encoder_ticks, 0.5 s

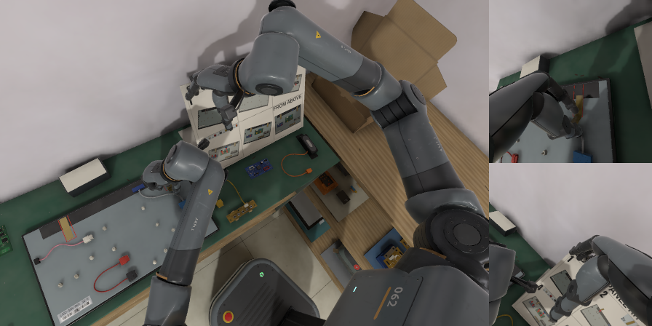R joints 67 62 -39 98 -117 86 -137, 603 -146 274, 0 0 -100, 100 0 0, 96, tips 17 -13 122, 29 106 124, 6 107 125, -18 107 121. L joints 52 15 -54 80 24 -99 77, 608 3 33, -23 4 -97, -91 -37 20, 15, tips 12 -17 125, 24 -51 124, 6 -44 66, -13 -42 59. Torso joints 613. Base. Camera 367 118 733, 17 -43 -89, -72 -67 18
2810,2756,1600,3161,720,3028,493,96,17,-13,122,29,106,124,6,107,125,-18,107,121,2641,2215,1434,2958,2325,922,2929,15,12,-17,125,24,-51,124,6,-44,66,-13,-42,59,613,0,0,2048

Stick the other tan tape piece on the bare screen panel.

2810,2756,1600,3161,720,3028,493,96,17,-13,122,29,106,124,6,107,125,-18,107,121,2644,2214,1437,2955,2326,920,2927,22,11,-9,125,24,-51,125,6,-44,66,-13,-42,59,613,0,0,2048
